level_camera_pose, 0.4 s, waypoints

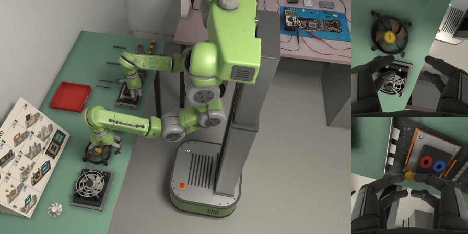R -202 1254 1033, 7 100 1, -17 0 99, 16, tips 19 -16 131, 18 15 131, -18 9 131, -18 -11 131. L -301 1180 659, 0 100 0, 100 0 6, 61, tips 18 38 141, 18 -38 140, -18 -39 140, -18 39 140. Base. Camera 1295, 0 82 58, 100 0 0
R450813508507600501483500599016t500500500i500500500m500500500r500500500 L425795415500600500600500506061t500500500i500500500m500500500r500500500 B500500500

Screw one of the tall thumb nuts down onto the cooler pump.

R449814506507600497537500593000t500504498i500495498m500494498r500506498
